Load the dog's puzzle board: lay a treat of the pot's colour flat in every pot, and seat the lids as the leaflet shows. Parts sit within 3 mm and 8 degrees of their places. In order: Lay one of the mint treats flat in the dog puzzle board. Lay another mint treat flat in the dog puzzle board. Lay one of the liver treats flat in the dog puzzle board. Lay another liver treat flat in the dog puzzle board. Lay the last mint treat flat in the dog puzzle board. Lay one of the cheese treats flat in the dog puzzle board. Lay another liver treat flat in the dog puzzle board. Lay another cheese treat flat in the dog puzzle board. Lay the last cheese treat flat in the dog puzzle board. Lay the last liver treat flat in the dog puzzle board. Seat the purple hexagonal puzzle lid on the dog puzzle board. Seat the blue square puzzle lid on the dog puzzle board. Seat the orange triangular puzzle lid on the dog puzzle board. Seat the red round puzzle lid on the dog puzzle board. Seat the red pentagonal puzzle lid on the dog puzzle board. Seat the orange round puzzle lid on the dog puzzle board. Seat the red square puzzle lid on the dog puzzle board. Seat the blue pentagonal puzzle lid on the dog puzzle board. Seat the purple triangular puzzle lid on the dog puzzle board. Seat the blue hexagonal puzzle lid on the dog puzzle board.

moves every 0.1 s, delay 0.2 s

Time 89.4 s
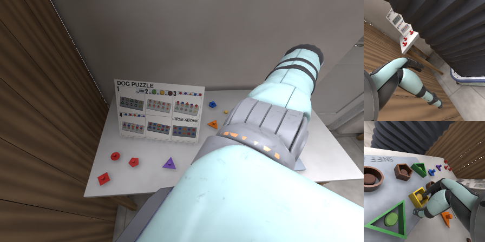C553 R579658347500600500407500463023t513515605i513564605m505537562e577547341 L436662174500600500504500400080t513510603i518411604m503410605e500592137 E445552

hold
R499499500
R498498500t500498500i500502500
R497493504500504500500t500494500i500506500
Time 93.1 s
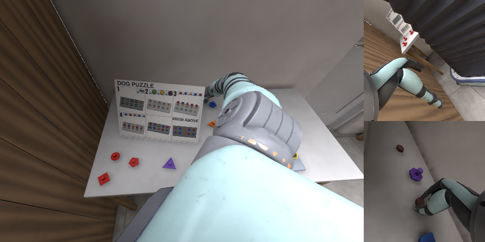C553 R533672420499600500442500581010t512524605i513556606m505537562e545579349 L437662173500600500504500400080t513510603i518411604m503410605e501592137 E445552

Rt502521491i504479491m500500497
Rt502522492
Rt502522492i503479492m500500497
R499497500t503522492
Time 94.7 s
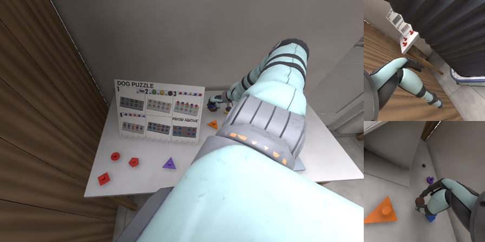C553 R548657387500600501418500557008t512525604i517554605m505537553e573548344 L437662174500600500504500400080t513510603i518411604m503410605e500592137 E445552

R509500447499491501500
R507499447499491501500
R504498447499490500500t506522492
R501498448499490500500
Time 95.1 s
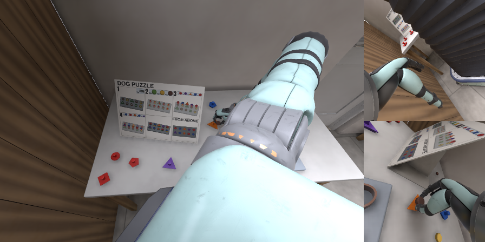C553 R553658364500600500411500545008t513525604i517554605m505538552e577543341 L437662174500600500504500400080t513510603i518411604m503410605e500592138 E445552

R498498454499490500500
R496499463500491500500
R497502479500494500500
R498506493
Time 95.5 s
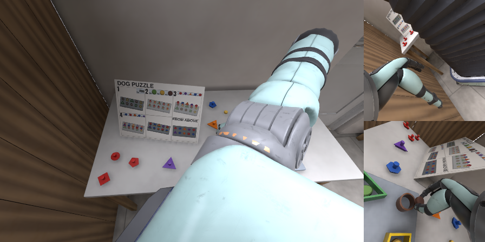C553 R553658345500600501405500532009t516525604i517554605m505538552e579542340 L437662174500600500504500400080t513510603i518411604m503410605e500592138 E445552

R498507499
R499506500
hold
hold
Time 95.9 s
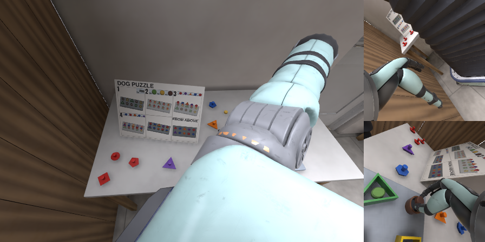C553 R553661343500600500405500530009t516525604i517554605m505538552e580545339 L437662174500600500504500400080t513510603i518411604m503410605e500592138 E445552

hold
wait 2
R500499502
R501500503
R500499502
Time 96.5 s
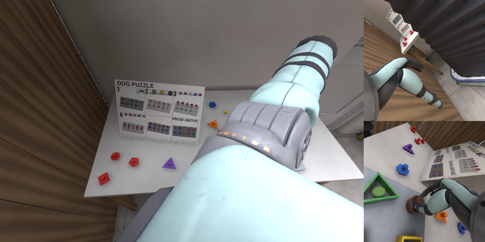C553 R553661343500600500405500530009t516525604i517554605m505538552e580545339 L437662174500600500504500400080t513510603i518411604m503410605e500592138 E445552

hold
hold
R499499500
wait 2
R499499502t503517494i499481493
R500500503t501506498i499494498
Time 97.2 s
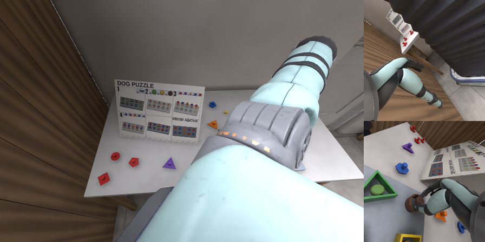C553 R553661344500600500405500530009t516525604i517554605m505538552e580545339 L437662174500600500504500400080t513510603i518411604m503410605e500592138 E445552

Rt500499500i501500500
Rt499499500i501501500
Rt499498500i501502500
Rt499498500i501502500
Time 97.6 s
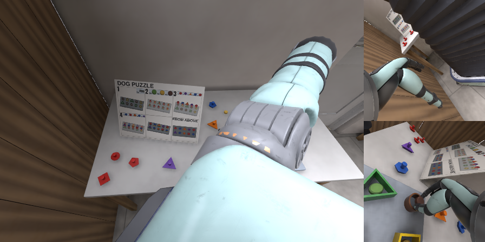C553 R553661345500600500405500530011t517523604i516555605m505538552e580545339 L437662174500600500504500400080t513510603i518411604m503410605e500592138 E445552

R499499500t499493500i501506500m500500502
R499496500t498491500i499510500m500499505
R499486500t496491500i498510500
R498478500t497497500i496503500m500500505
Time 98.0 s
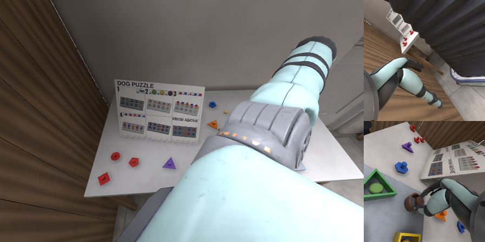C553 R553661345500600500405500530017t516519605i517559605m505538553e580545339 L437662174500600500504500400080t513510603i518411604m503410605e500592138 E445552

R498484500i497499500m500500505
Rt500502500
Rm500499503
Rt500501500m500500502
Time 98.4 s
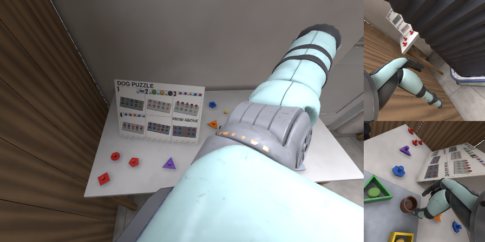C553 R553655345500600500405500530024t513514605i513564605m505537560e578539340 L437662174500600500504500400080t513510603i518411604m503410605e500592138 E445552

hold
R499498500
R505503496
R516513490
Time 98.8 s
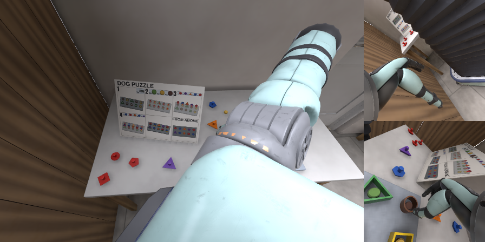C553 R553655345500600500405500530022t513515605i513564605m505537562e578539340 L437662174500600500504500400080t513510603i518411604m503410605e500592138 E445552

R517519489
R509518494
R502513499
R499506500e499507501
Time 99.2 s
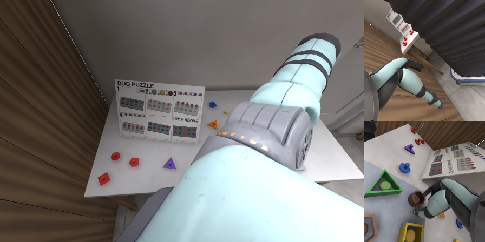C553 R559662341499600500405499530023t513515605i513564605m505537562e582547337 L437662174500600500504500400080t513510603i518411604m503410605e500592138 E445552

R497501500
R496501499
R497500498
R499500499500500499500
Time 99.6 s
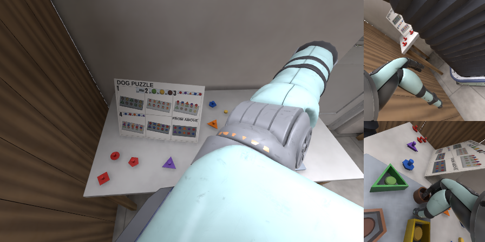C553 R559663341499600500405499530022t513515605i513563605m505537562e582547338 L437661174500600500504500400080t513510603i518411604m503410605e501592137 E445552

R500491500
R500474500
R498471499
R498484499
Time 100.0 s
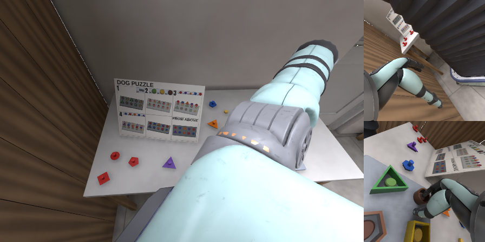C553 R559660341500600500405500530022t513515605i513563605m505537562e580542338 L437661174500600500504500400080t513510603i518411604m503410605e500592137 E445552

hold
R499499500
hold
hold
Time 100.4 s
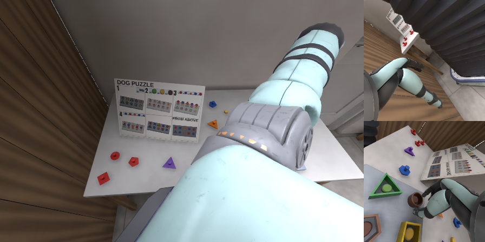C553 R559655341500600500405500530022t513515605i513564605m505537562e579539339 L437661174500600500504500400080t513510603i518411604m503410605e501592137 E445552

R500490508500508500500t500497500i500503500
R502484517500515500500t500494500i500505500
R505487529500517500500
R507493539500518500500
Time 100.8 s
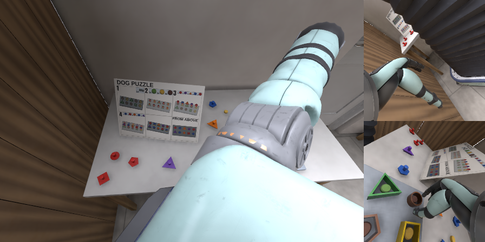C553 R559652343500600500407500538024t513514605i513565605m505537562e577536340 L437661174500600500504500400080t513510603i518411604m503410605e500592137 E445552

R509499545500518499500
R509502546500517499500
R509504546501518500500
R508505546501518500500
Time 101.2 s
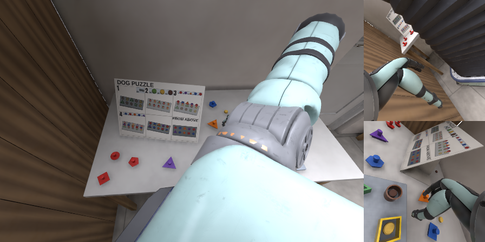C553 R563651360500600499421501561030t513510605i513568605m505537562e576536341 L437661174500600500504500400080t513510603i518411604m503410605e501592137 E445552

R507507545501518499500
R507508545501518499500
R508509545501518499500
R508510543501518499500
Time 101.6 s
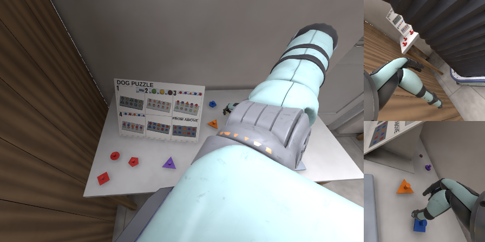C553 R567654380500600499440500580031t513510605i513568605m505537562e577543341 L437661173500600500504500400080t513510603i518411604m503410605e501592137 E445552

R507512537501518499500
R505513529501516499500
R503510518501510499500
R502507509
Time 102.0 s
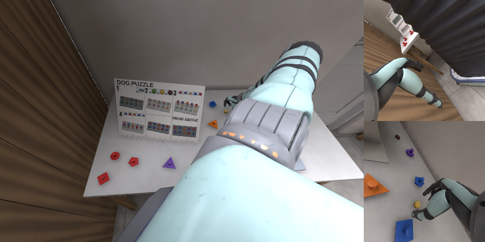C553 R571659397500600499463500593031t513510605i513568605m505537562e576553341 L437661173500600500504500400080t513510603i518411604m503410605e501592137 E445552

R500504504
hold
hold
hold
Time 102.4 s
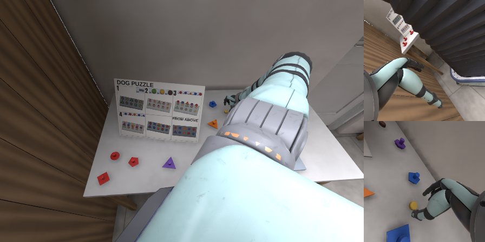C553 R572663401500600500468500595031t513510605i513568605m505537562e576557341 L437661173500600500504500400080t513510603i518411604m503410605e501592137 E445552

hold
R500511501t500507500i500494500
R501523501t500513500i500489500
R500520501t500513500i500488500
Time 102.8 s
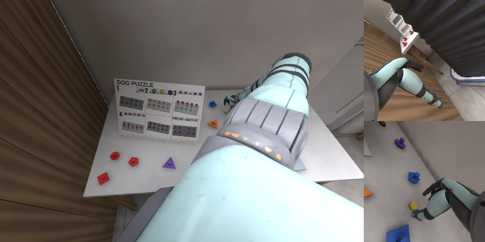C553 R572663401500600500469500595030t513510605i513568605m505537562e575560341 L437661173500600500504500400080t513510603i518411604m503410605e501592137 E445552

R499511501500500500500t500511500i500488500
R499505500t500511500i500489500
Rt500502499i500497499
R499500499t501510496i502490496m500500498
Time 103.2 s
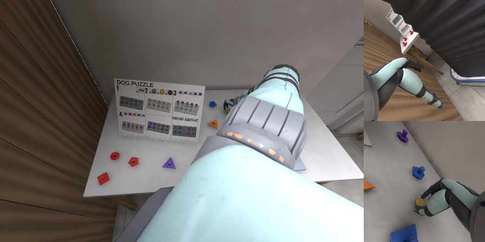C553 R572671401500600500468500595011t513523605i513555606m505537562e573567341 L437661173500600500504500400080t513510603i518411604m503410605e501592137 E445552

Rt502518493i503482492m500500497
Rt502521492i503479491
Rt502522492i503479492m500500497
R499497499
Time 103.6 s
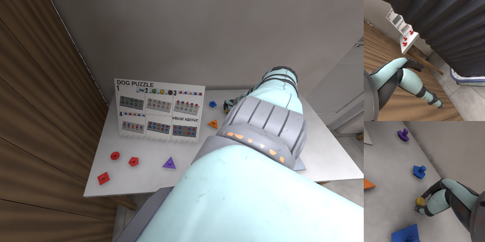C553 R572671402500600500468500595009t513524604i513553605m505537560e573567341 L437661174500600500504500400080t513510603i518411604m503410605e501592137 E445552

R499486500500499500500m500500497
R501474499
R511471490500498500500
R522474479m500500498
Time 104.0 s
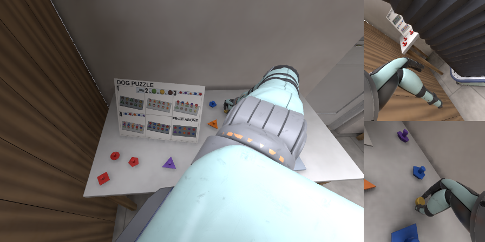C553 R572668401500600500468500595008t513525604i513554605m506537557e575561341 L437661173500600500504500400080t513510603i518411604m503410605e501592137 E445552

R530482471
R535490468499499500500
R537495467m500500498
R538496467
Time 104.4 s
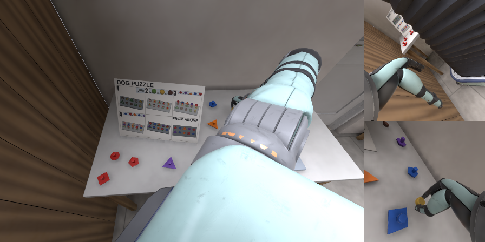C553 R583659392500600500466500594008t513525604i513554605m506537555e580551339 L437661173500600500504500400080t513510603i518411604m503410605e501592137 E445552

R538497467500499500500
R538497468
R539497468
R539497468e511510488
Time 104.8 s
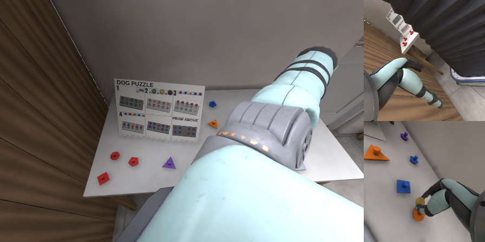C553 R600658378500600500465500594008t513525604i513554605m506537554e585551334 L437661173500600500504500400080t513510603i518411604m503410605e500592137 E445552

R539497469
R539497470
R539497469
R539496470
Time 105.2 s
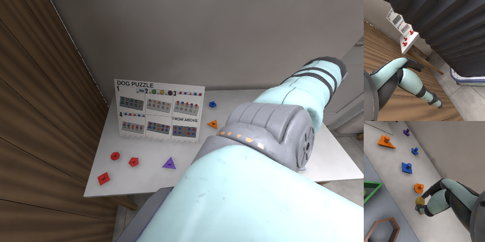C553 R618658364500600500465500593008t513525604i513554605m506537553e590556327 L436662174500600500504500400080t513510603i518411604m503410605e500592137 E445552

R534497473
R526499479
R514503489
R503506496
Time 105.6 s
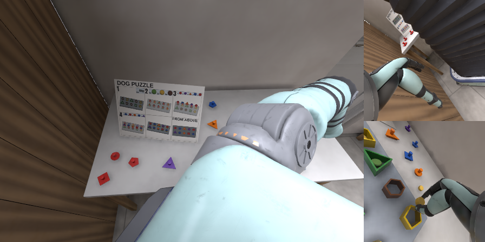C553 R634657352500600500464500593008t513525604i513554605m506537553e595563318 L436661174500600500504500400080t513510603i518411604m503410605e500592138 E445552

R499507500
R499505501
R498502500
hold
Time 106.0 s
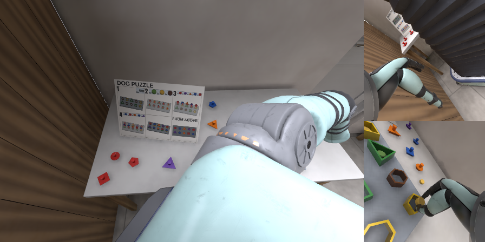C553 R636660350500600500465500594008t513525604i513554605m506537553e595569315 L436661174500600500504500400080t513510603i518411604m503410605e500592137 E445552

hold
hold
hold
R499499499t501511497i502489497
R499500499t500499500i500499500
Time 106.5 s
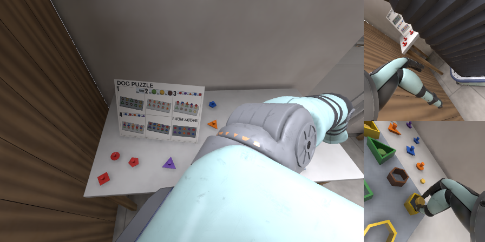C553 R636661350500600500465500594008t513525604i513554605m506537553e595569315 L436661174500600500504500400080t513510603i518411604m503410605e500592138 E445552

Ri500501500
Rt500499500i500501500
Rt500498500i500502500
Rt500497500i500503500
R498497500t500491500i500508500m500499503
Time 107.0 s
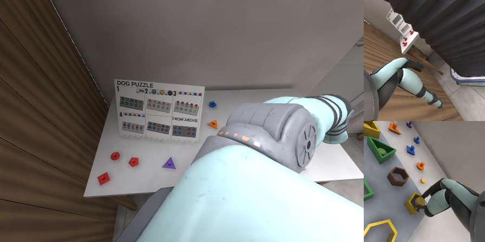C553 R636661350500600500465500594011t512523604i513556605m506537553e595569314 L436661174500600500504500400080t513510603i518411604m503410605e500592138 E445552

R498495500t500490501i500510500m500500505
R499485500i500510500m500500505
R499477500t500498500i500503500m500500505
R498483500i500499500m500500504
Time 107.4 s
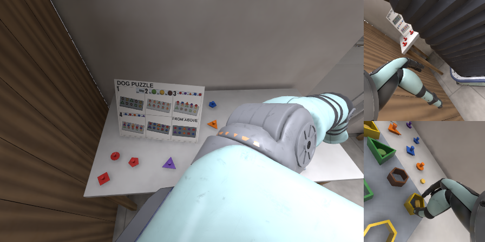C553 R636659350500600500465500594024t512515604i513565605m506537558e595566316 L436661174500600500504500400080t513510603i518411604m503410605e500592138 E445552

Ri500497500
hold
hold
R501508485
R503517473
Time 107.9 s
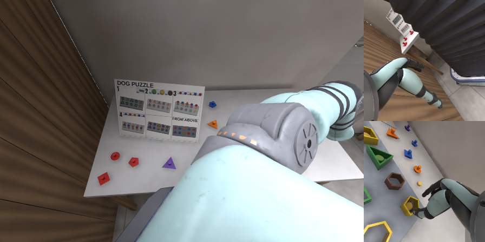C553 R636655350500600500465500594022t513515604i513563605m506537562e595561318 L436661174500600500504500400080t513510603i518411604m503410605e500592138 E445552

R502518480m500500501
R500515493
R498510499
R498504501
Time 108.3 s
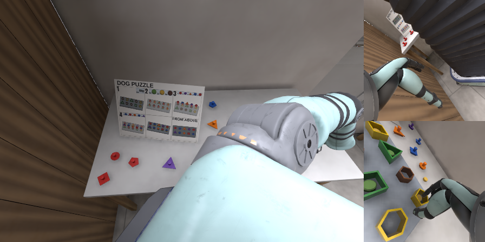C553 R637662342500600500464500593022t512515604i513563605m506537562e596570311 L436661174500600500504500400080t513510603i518411604m503410605e500592138 E445552

R499500502
R500500502
R501500503500500500500i499502500
R501500503
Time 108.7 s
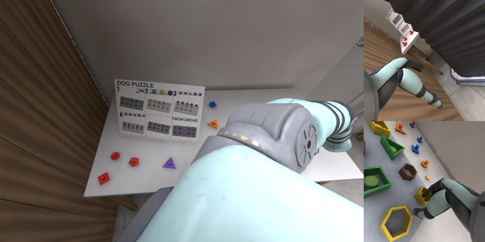C553 R638664343500600500464500593022t512515604i513562605m506537563e596572311 L436662174500600500504500400080t513510603i518411604m503410605e500592138 E445552

Ri499502501
R499496501
R499482500i500502501
R499469500
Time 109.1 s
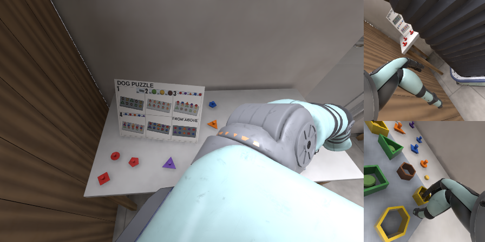C553 R638664344500600500464500593022t512515604i512563605m506537563e596573310 L436662174500600500504500400080t513510603i518411604m503410605e500592138 E445552

R498476500i500499499
hold
hold
R499497500
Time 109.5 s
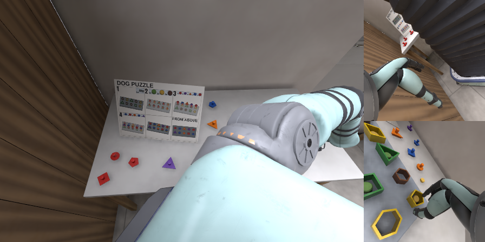C553 R638656344500600500465500594022t512515604i512563605m506537563e597562314 L436661174500600500504500400080t513510603i518411604m503410605e500592137 E445552

R499499500
R499507501
R499515502
R499516501
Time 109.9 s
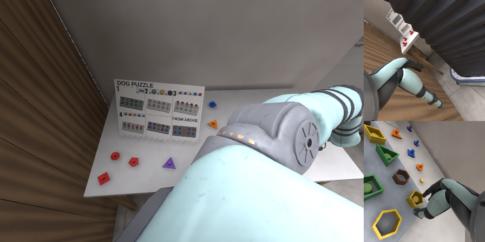C553 R638656344500600500464500593022t512515604i512563605m506537563e597564314 L436661174500600500504500400080t513510603i518411604m503410605e500592138 E445552

R498514500
R498509500
R499504500
R499500498
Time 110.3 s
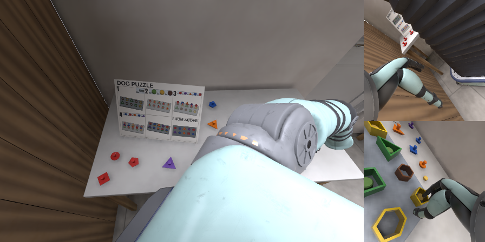C553 R638663344500600500464500593022t512515604i512563605m506537563e596573310 L436661174500600500504500400080t513510603i518411604m503410605e500592138 E445552

R498500496
Ri501500501
R499496499
R499482500500499500500
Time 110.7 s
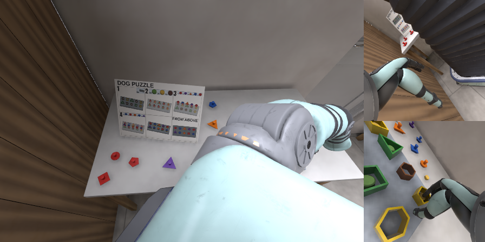C553 R638664344500600500464500593022t512515604i512563605m506537563e596573310 L436662174500600500504500400080t513510603i518411604m503410605e500592138 E445552

R498469501e503465518
R498475500
R498489499
hold
